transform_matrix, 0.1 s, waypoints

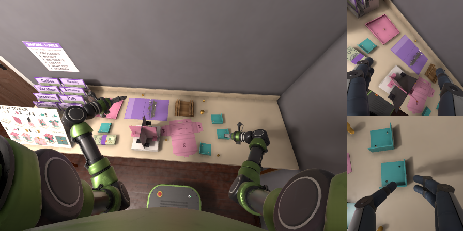R 514 -355 66, 43 1 -90, 2 -100 0, 34, tips 0 -26 146, 12 25 147, -12 25 147. L 518 356 341, 55 1 -83, 55 -76 35, 126, tips 0 75 145, 12 -74 147, -12 -74 147. Base. Camera 99 4 1006, 50 4 -87, 7 -100 0
right matrix: 0.901 0.020 0.433 0.514 0.016 -1.000 0.012 -0.355 0.433 -0.003 -0.901 0.066; gripper: 0.034; thumb: 0.000 -0.026 0.146; index: 0.012 0.025 0.147; middle: -0.012 0.025 0.147
left matrix: 0.629 0.546 0.553 0.518 0.650 -0.760 0.010 0.356 0.426 0.353 -0.833 0.341; gripper: 0.126; thumb: 0.000 0.075 0.145; index: 0.012 -0.074 0.147; middle: -0.012 -0.074 0.147
base: 0.000 0.000 0.000

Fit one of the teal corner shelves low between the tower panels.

right matrix: 0.906 0.020 0.423 0.514 0.019 -1.000 0.008 -0.356 0.423 0.001 -0.906 0.061; gripper: 0.035
left matrix: 0.629 0.546 0.553 0.518 0.651 -0.759 0.009 0.357 0.425 0.354 -0.833 0.340
